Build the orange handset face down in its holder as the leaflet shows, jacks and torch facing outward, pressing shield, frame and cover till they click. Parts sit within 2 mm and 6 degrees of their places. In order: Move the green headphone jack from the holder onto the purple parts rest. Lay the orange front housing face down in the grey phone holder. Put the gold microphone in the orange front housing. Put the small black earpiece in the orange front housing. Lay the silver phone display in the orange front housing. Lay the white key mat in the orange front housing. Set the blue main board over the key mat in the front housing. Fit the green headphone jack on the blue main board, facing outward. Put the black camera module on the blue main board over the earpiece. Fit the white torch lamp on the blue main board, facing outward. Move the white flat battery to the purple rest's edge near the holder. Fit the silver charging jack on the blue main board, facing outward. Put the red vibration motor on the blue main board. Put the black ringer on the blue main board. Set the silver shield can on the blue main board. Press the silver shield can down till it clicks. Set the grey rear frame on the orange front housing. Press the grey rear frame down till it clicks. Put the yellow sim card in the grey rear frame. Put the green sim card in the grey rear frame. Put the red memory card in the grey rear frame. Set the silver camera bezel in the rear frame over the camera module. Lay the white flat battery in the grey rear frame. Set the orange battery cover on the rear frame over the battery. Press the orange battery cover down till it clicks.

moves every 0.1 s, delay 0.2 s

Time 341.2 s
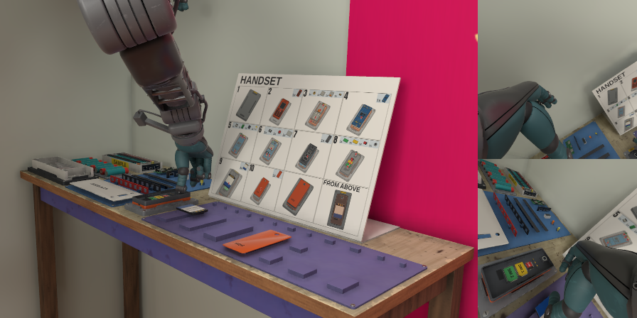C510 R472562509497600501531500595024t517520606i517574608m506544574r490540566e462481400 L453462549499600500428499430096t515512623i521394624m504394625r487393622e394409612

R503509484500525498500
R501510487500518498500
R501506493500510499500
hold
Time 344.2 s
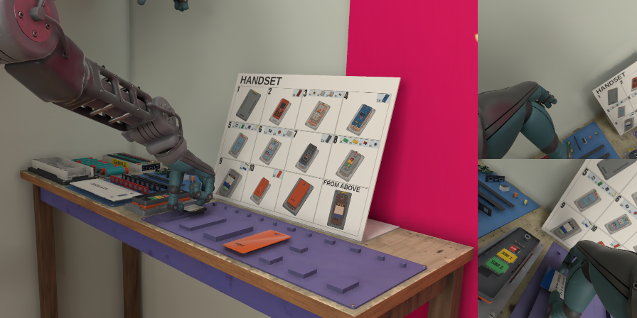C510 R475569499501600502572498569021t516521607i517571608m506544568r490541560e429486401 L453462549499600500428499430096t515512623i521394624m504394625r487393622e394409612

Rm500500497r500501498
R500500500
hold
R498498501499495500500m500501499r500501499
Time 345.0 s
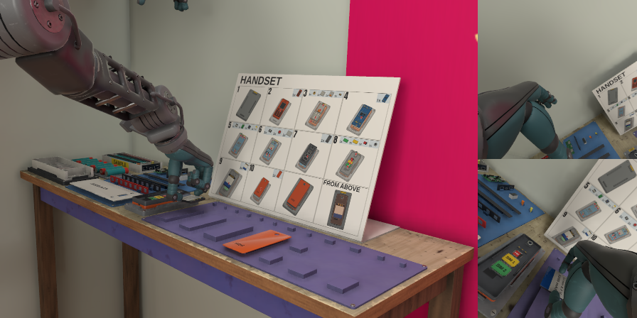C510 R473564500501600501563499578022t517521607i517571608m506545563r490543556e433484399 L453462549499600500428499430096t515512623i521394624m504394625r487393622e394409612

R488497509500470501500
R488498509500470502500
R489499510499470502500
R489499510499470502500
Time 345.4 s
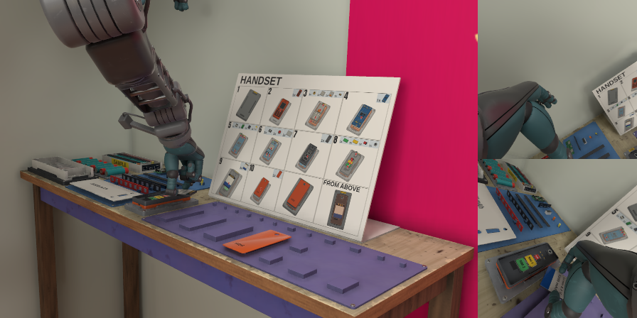C510 R467562504500600500526500597022t517521607i517571608m506545563r490543556e457479397 L453462549499600500428499430096t515512623i521394624m504394625r487393622e394409612

R488499510500470503500
R488500509500470503500
R488501510500471502500
R487502511500470503500
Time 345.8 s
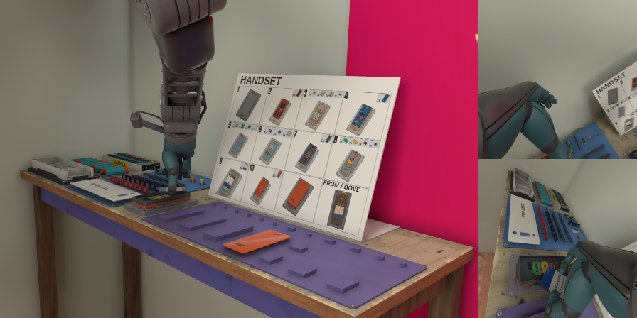C510 R462562508498600498483502599022t517521607i517571608m506545563r490543556e479474404 L453462549499600500428499430096t515512623i521394624m504394625r487393622e394409612

R487503511500470503500
R489503510500473503500
R490504508500478502500
R493504505500485502500
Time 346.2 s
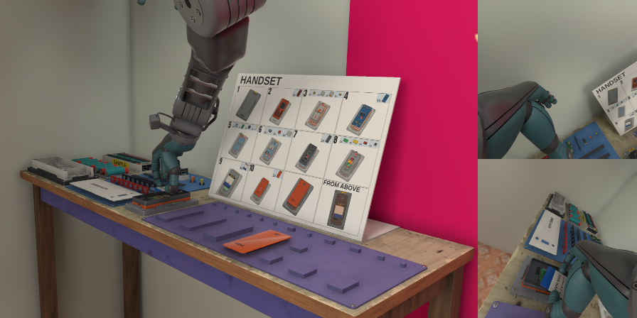C510 R457563512497600497444501583022t517521607i517571608m506545563r490543556e491473416 L453462549499600500428499430096t515512623i521394624m504394625r487393622e394409612

hold
hold
R500500500
hold
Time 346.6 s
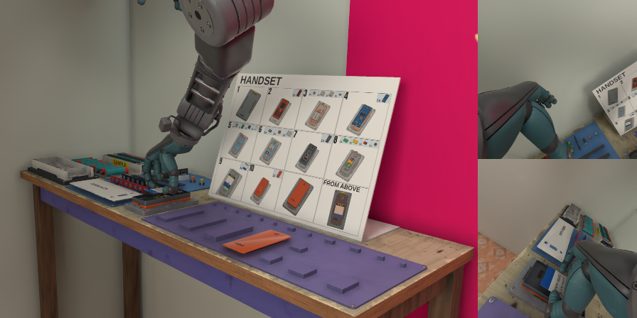C510 R455565513495600496430500572022t517521607i517571608m506545563r490543556e493476422 L453462549499600500428499430096t515512623i521394624m504394625r487393622e394409612

R500501501500500499500
R500504502500499498500
R499506502500499497500
R499504501
R500502499
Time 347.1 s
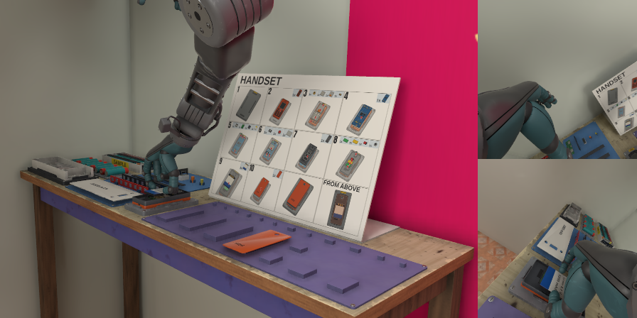C510 R455565513497600496430501571022t517521607i517571608m506545563r490543556e493476423 L453462549499600500428499430096t515512623i521394624m504394625r487393622e394409612

hold
hold
hold
Rt500504498i501496499
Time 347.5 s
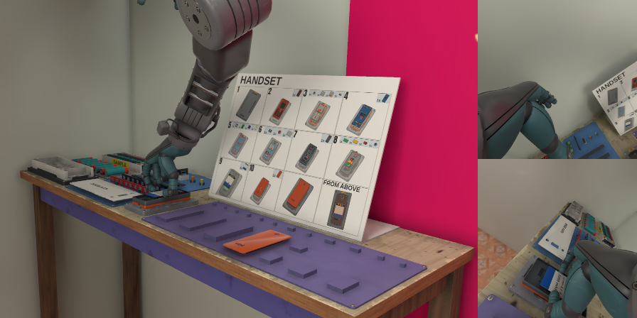C510 R455567514498600496430502571022t517521607i517571608m506545563r490543556e492477423 L453462549499600500428499430096t515512623i521394624m504394625r487393622e394409612

Rt500499500i500499500
Rt500498500i500502500
Rt500497500i500503499
Rt500499500m500500502r500499502
Rm500499506r500499505
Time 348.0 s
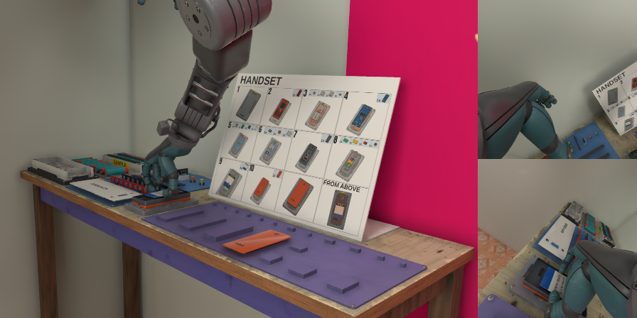C510 R455567514498600496430502571022t517520607i517571608m506545563r490543556e492477423 L453462549499600500428499430096t515512623i521394624m504394625r487393622e394409612

R500499500r500499505
R500497500t499500499m500500506r500499505
R500492500m500500506r500499505
R500486501r500499504
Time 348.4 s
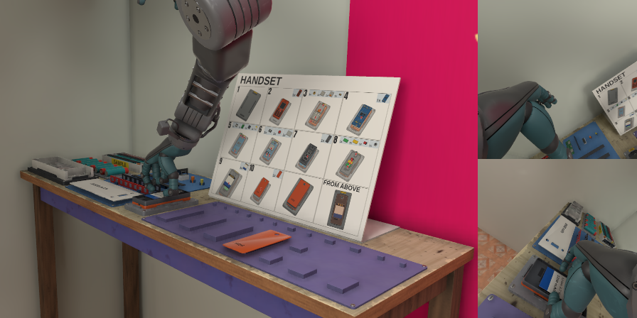C510 R455566514498600496430502571025t517519607i517574607m506544568r490542560e492477423 L453462549499600500428499430096t515512623i521394624m504394625r487393622e394409612

R500487501r500499503
R500493500m500500501
hold
R500500500
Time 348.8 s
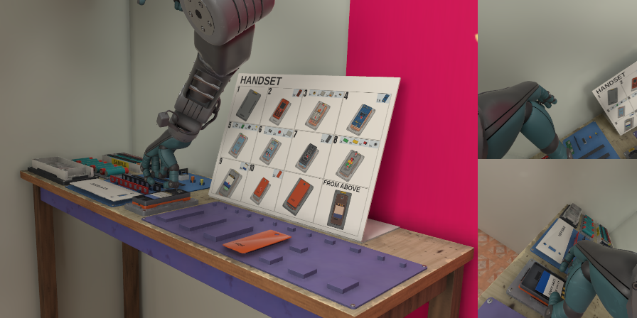C510 R455562514498600496430502571025t516519606i517574607m506544573r490541565e493475422 L453462549499600500428499430096t515512623i521394624m504394625r487393622e394409612

hold
R506497494502505499500t499494505i498507505
R515491482503513497500
R525488468505518494500t499494504
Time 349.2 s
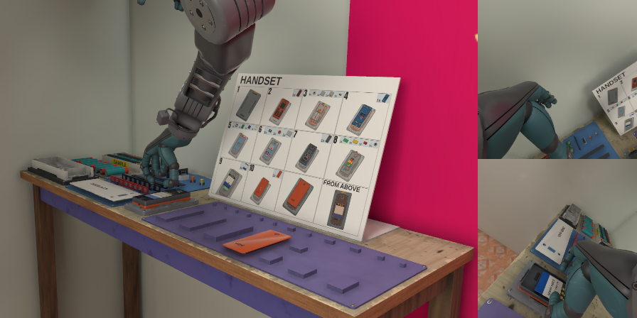C510 R455561514498600496430502572025t516519606i517574607m506544574r490540566e494475422 L453462549499600500428499430096t515512623i521394624m504394625r487393622e394409612

R534490459508518492500
R539494453510514492500t500499500
R541498451510509491500
R541501451510505491500
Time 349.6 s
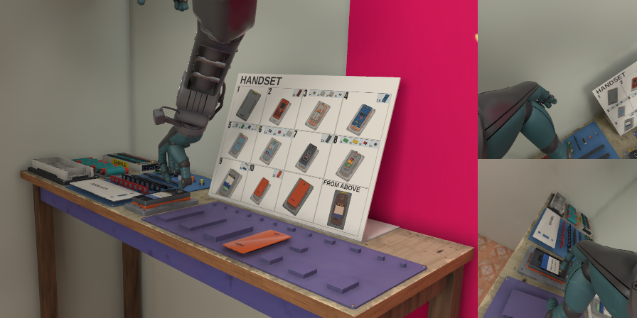C510 R467557501507600505449500586035t515512611i515581612m506544574r490540566e494462408 L453462549499600500428499430096t515512623i521394624m504394625r487393622e394409612

R539503451509502491500
R541504451508499491500
R540506452508496490500
R542509454507492488500
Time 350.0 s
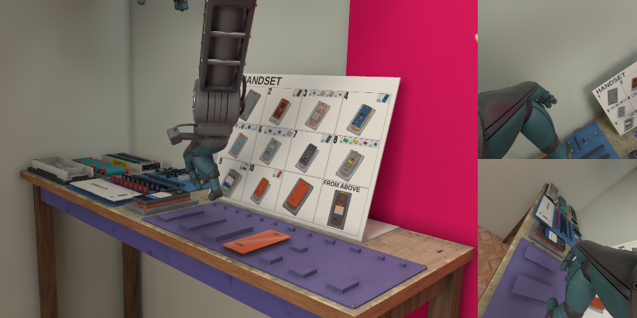C510 R484558481519597517455493589035t515512611i515581612m506544574r490540566e494443398 L453462549499600500428499430096t515512623i521394624m504394625r487393622e394409612

R540513453505487487500
R534515459502484488500
R525515470499484489500
R514513482498489492500
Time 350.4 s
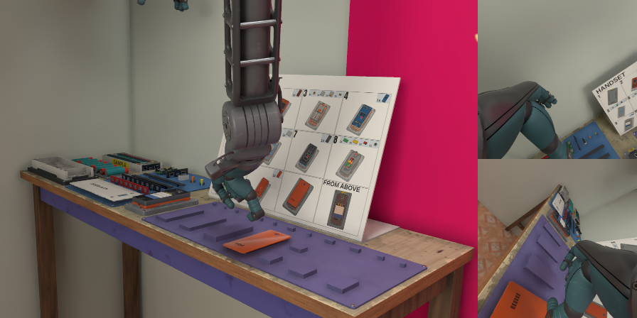C510 R502562462532590530441494581035t515512611i515581612m506544574r490540566e495436398 L453462549499600500428499430096t515512623i521394624m504394625r487393622e394409612

R506507492499495496500
hold
hold
hold
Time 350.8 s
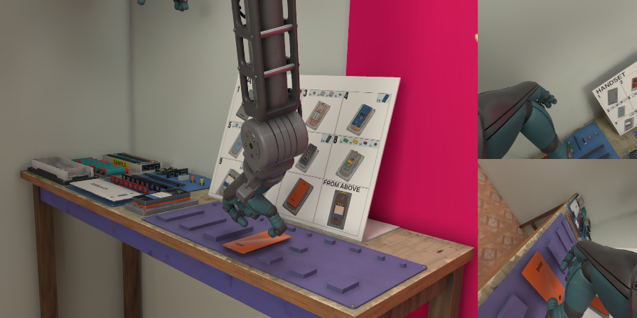C510 R507566455535587533431500572035t515512611i515581612m506544574r490540566e495438398 L453462549499600500428499430096t515512623i521394624m504394625r487393622e394409612

R500507501501500500500
R501514501502499500500
R500514500
R500508500
R500503500
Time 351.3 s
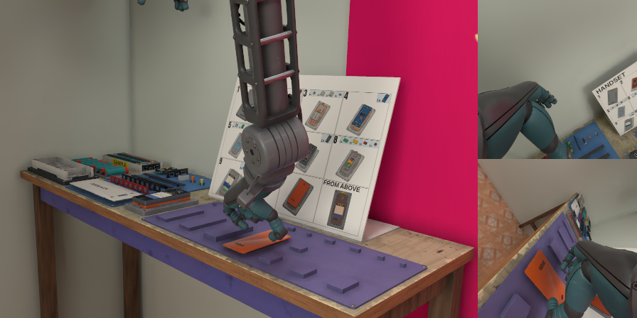C510 R507569456535587535431499572035t515512611i515581612m506544574r490540566e494442398 L453462549499600500428499430096t515512623i521394624m504394625r487393622e394409612

hold
hold
hold
Rt501505496i501496496
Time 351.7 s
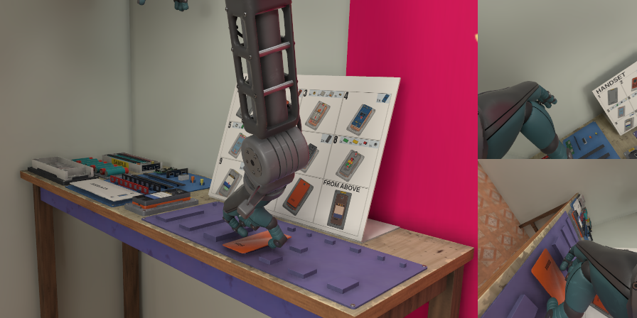C510 R507571456535587535430499572035t515512611i515581612m506544574r490540566e493444398 L453462549499600500428499430096t515512623i521394624m504394625r487393622e394409612

hold
Ri501496496
Rt500504499i500497499
Ri500499499
Rt500503499i500497499m500500499r500500499
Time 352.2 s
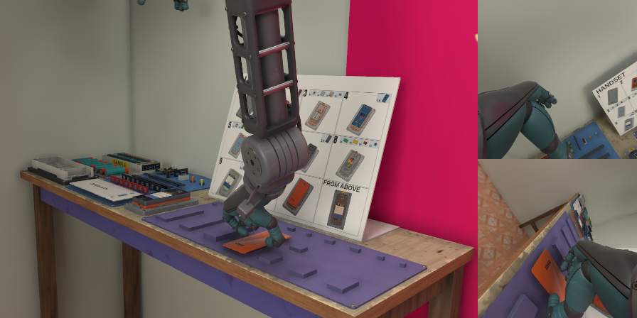C510 R507571456535587535430499572028t516517607i516577608m506544574r490540566e493444398 L453462549499600500428499430096t515512623i521394624m504394625r487393622e394409612

Rm500500497r500500497
hold
R500499500m500500497r500500497
R500497500
R501492500
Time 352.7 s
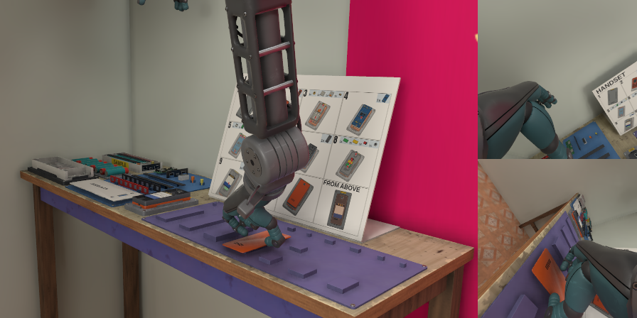C510 R507571456535587535430499572028t516518607i516577608m506544571r490540563e493444398 L453462549499600500428499430096t515512623i521394624m504394625r487393622e394409612

R501486500m500500498r500501499
R500487500
R500493500
hold
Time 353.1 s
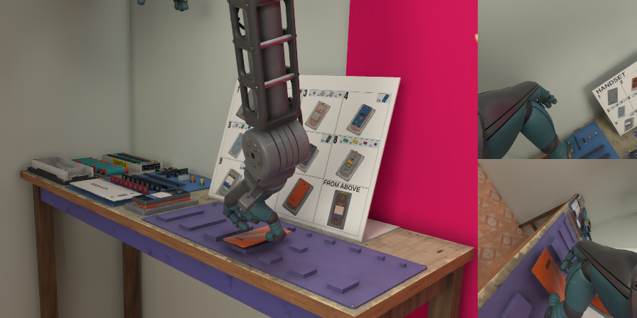C510 R507567456535587535430499572028t516518607i516577608m506544569r490541561e494441398 L453462549499600500428499430096t515512623i521394624m504394625r487393622e394409612

R500500500
hold
R495496505
R487490516
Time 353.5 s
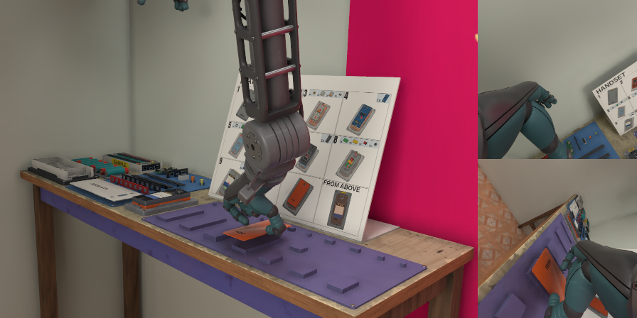C510 R507566456535587535430499572028t516518607i516577608m506544568r490541561e494439398 L453462549499600500428499430096t515512623i521394624m504394625r487393622e394409612

R478486527
R471487535
R467490539
R466493541501500500500
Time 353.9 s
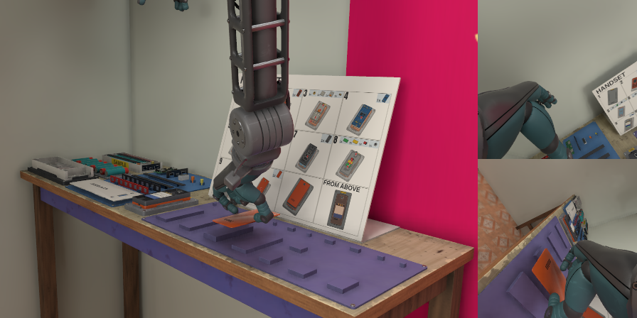C510 R501562464535587535430499572028t516518607i516577608m506544568r490541561e495436398 L453462549499600500428499430096t515512623i521394624m504394625r487393622e394409612

R466496540
R466497540
R466498540
R465499540
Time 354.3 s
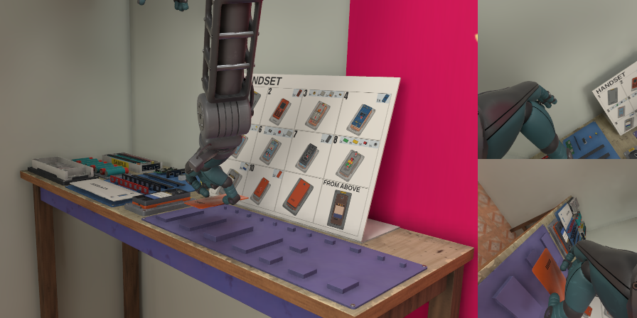C510 R487559480535587535430499572028t516518607i516577608m506544568r490541561e494441397 L453462549499600500428499430096t515512623i521394624m504394625r487393622e394409612

R465501540
R466502541
R467504541
R467506540
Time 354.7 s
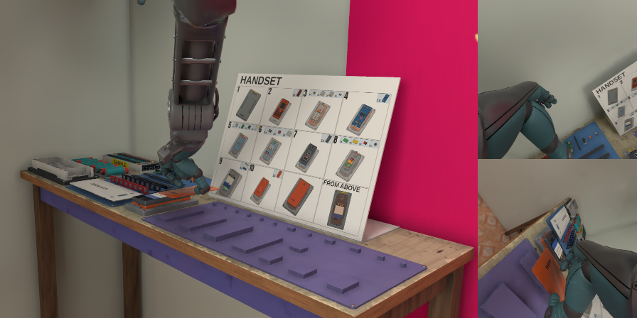C510 R471559499536586536430499572028t516518607i516577608m506544568r490541561e483460397 L453462549499600500428499430096t515512623i521394624m504394625r487393622e394409612

R470509535
R476512527
R485510517
R493505507
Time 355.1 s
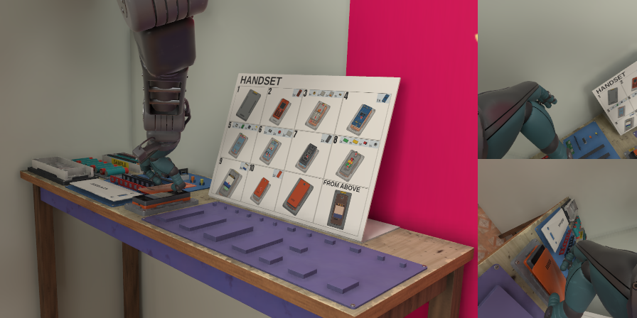C510 R459562512536586536430499572028t516518607i516577608m506544568r490541561e474474401 L453462549499600500429499430096t515512623i521394624m504394625r487393622e394409612

hold
hold
hold
hold
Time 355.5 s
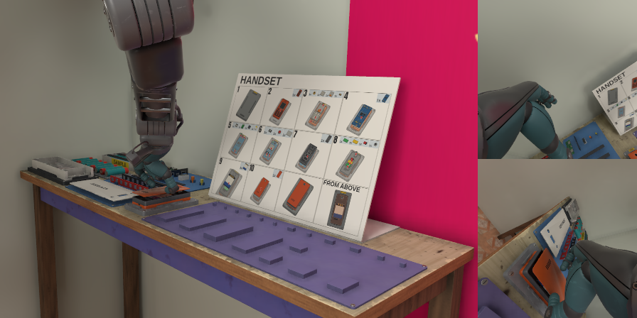C510 R457564515536586536430499572028t516518607i516577608m506544568r490541561e470479403 L453462549499600500428499430096t515512623i521394624m504394625r487393622e394409612

R501502501
R501504501500500499500
R501504501
R500503500
R500502500
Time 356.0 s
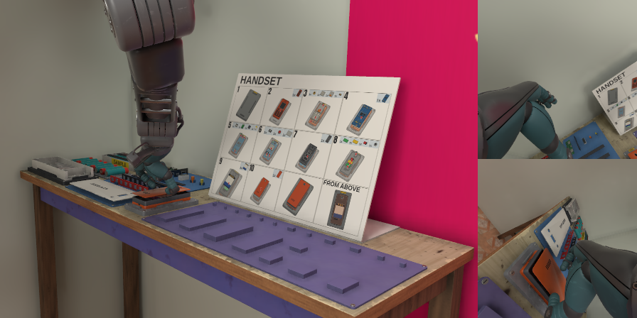C510 R457564515536586536430499572028t516518607i516577608m506544568r490541561e470480404 L453462549499600500428499430096t515512623i521394624m504394625r487393622e394409612

hold
hold
hold
hold
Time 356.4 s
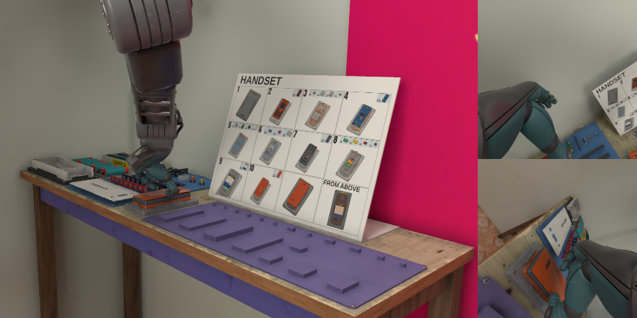C510 R457565515536586536430500572028t516518607i516577608m506544568r490541561e470480404 L453462549499600500428499430096t515512623i521394624m504394625r487393622e394409612

R501499499500499500500
hold
hold
R499501500
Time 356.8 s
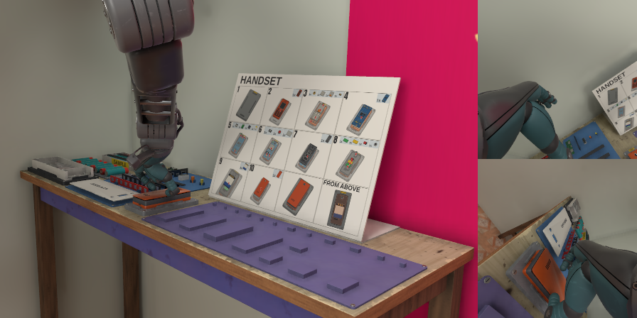C510 R457565515536586536430500571028t516518607i516577608m506544568r490541561e470480404 L453462549499600500428499430096t515512623i521394624m504394625r487393622e394409612

hold
Rt500501499i501497499
Rt500501500i500499500
Rt500499500i500501500
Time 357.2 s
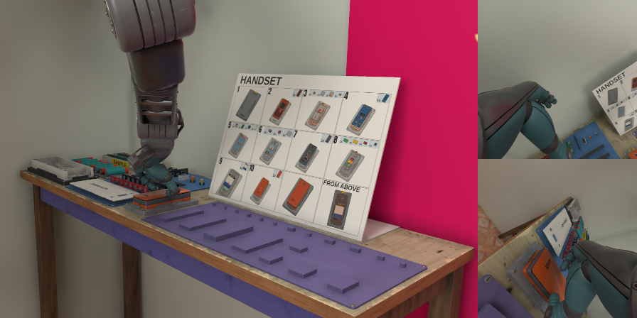C510 R457565515536586536430500571028t516518607i516577608m506544568r490541561e471480404 L453462549499600500428499430096t515512623i521394624m504394625r487393622e394409612

Rt499497502i499503503
Rt499496503i499504505
Rt499496503i499502503m500500503r500499502
R500499500m500500504r500499504
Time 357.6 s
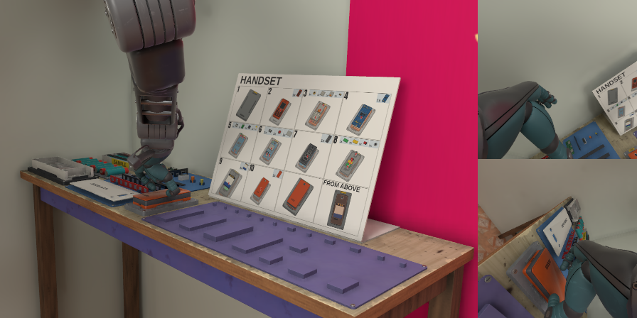C510 R457565515536586536430500571031t516516608i515580610m506544568r490541561e471480404 L453462549499600500428499430096t515512623i521394624m504394625r487393622e394409612

R500497500m500500505
R500495500r500500503
R501490500
R501486500m500500501
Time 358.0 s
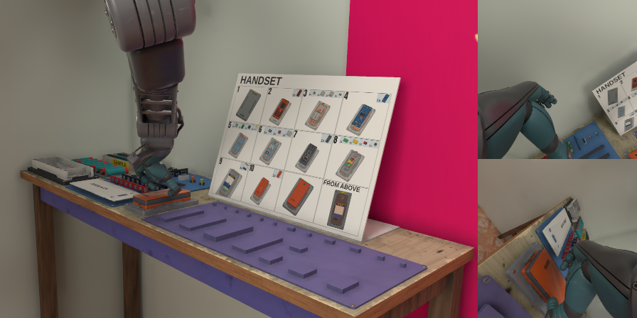C510 R457564515536586536430499571034t515513610i515581612m506544573r490540565e471480404 L453462549499600500428499430096t515512623i521394624m504394625r487393622e394409612

R501489500
hold
hold
hold
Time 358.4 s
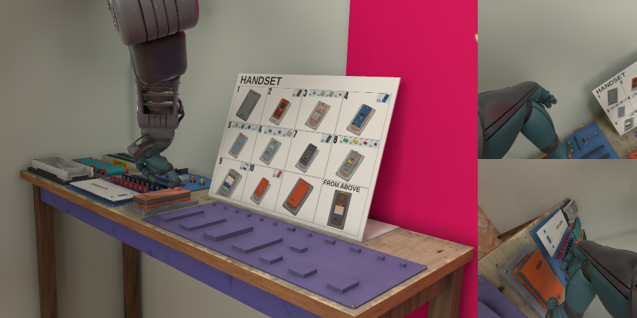C510 R457560515536586536430500571034t515513610i515581612m506544574r490540566e471478403 L453462549499600500428499430096t515512623i521394624m504394625r487393622e394409612

R500501501496500504500t501505496i501495496
R500501501492500509500t501508498i500499500
R502501501490500511500t500502500i500498500m500500498r500500499
R502502500490500511500t500501499i501497498m500500501r500500501
R501503501490500511500t500501498i501491497m500500501
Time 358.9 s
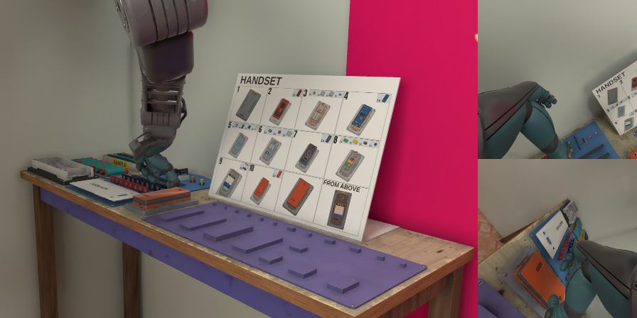C510 R457561515531590531430499571029t516517608i516578610m506544574r490540566e475478405 L453462549499600500428499430096t515512623i521394624m504394625r487393622e394409612

R501503501490500511500t501503499i500502500m500500501r500500501
R501503501490500511500t500504499i500498499m500500498r500500498
R501502501490500511500t501504500i501496499m500500499r500500499
R501502501490500512500m500500501
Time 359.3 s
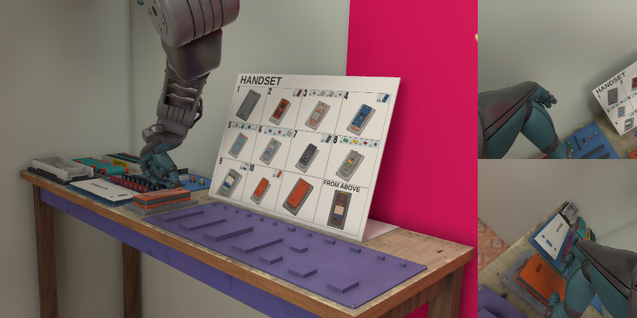C510 R457562515517597518430499571024t516519607i516573609m506544575r490540566e483477411 L453462549499600500428499430096t515512623i521394624m504394625r487393622e394409612

R501503501491500511500m500500501r500500501e503507513
R500506501494500507500t500501500i500499500
R499508500t500499500i500499500
R500508500t500501499i500498499m500500498r500500498
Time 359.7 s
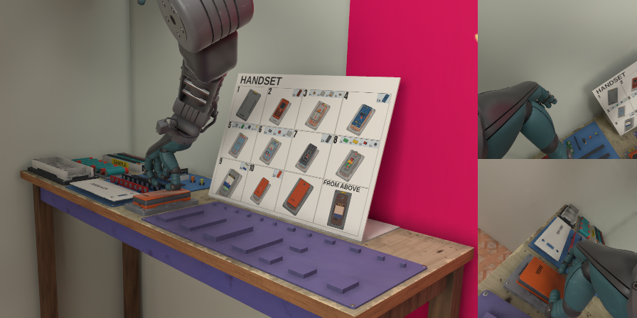C510 R457563514501600504430498571019t517523607i517569608m506544574r490540565e486479417 L453462549499600500428499430096t515512623i521394624m504394625r487393622e394409612

R500507500t500501500i500501500m499500500r500500501
R500505500i500501500m500500501r500500501
Rm500500501r500500501
hold
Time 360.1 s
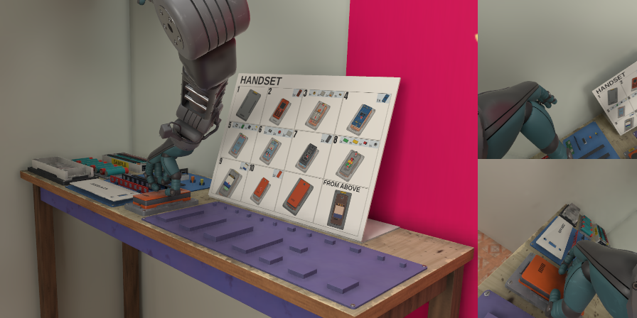C510 R456566515499600502430498571017t517523606i517568607m506544573r490540565e485480418 L453462549499600500428499430096t515512623i521394624m504394625r487393622e394409612

hold
R500505500i499501501
R500508500
R500509500i499502502
R500510499
hold
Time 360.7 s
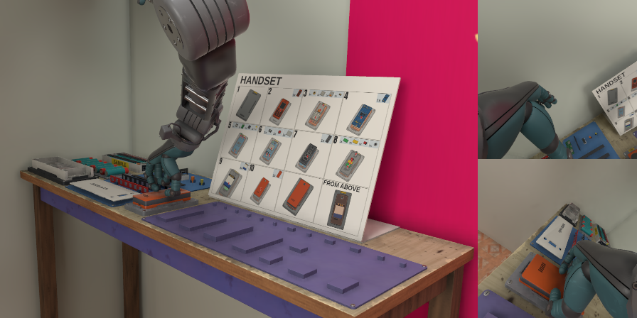C510 R456567515498600502430498571017t517524606i517569606m506544574r490540566e485481419 L453462548499600500428499430096t515512623i521394624m504394625r487393622e394409612

Ri499502503
R499508500t499500502
R499505500
R499503500i499502503
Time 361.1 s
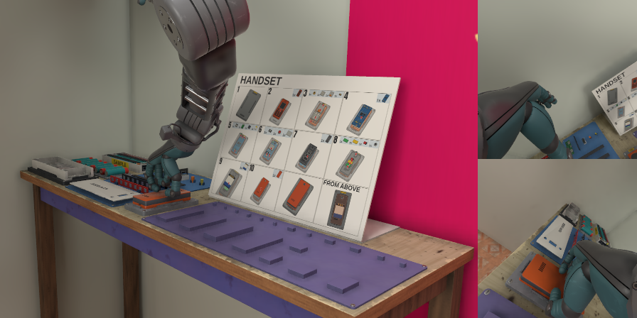C510 R457567514499600502430498571017t517525605i517569606m506544574r490540566e485481418 L454462548499600500428499430096t515512623i521394624m504394625r487393622e394409612

R500501500t499500502i499503503
R500499500i499503503
R500497500
hold
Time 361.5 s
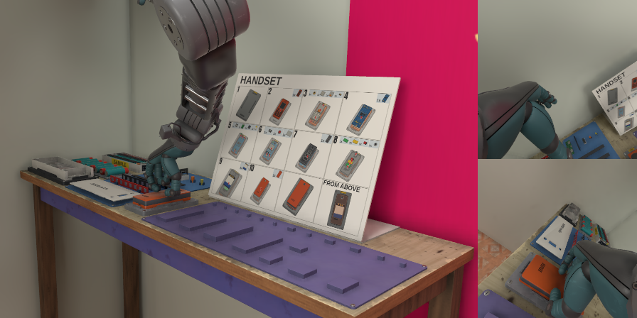C510 R456566514499600501430498571016t517525607i517569608m506544574r490540566e485481418 L453462549499600500428499430096t515512623i521394624m504394625r487393622e394409612

Rt500500499
Rt501500499i500500499
hold
Ri500498498
hold
Ri500499499
R500502500
R500505500
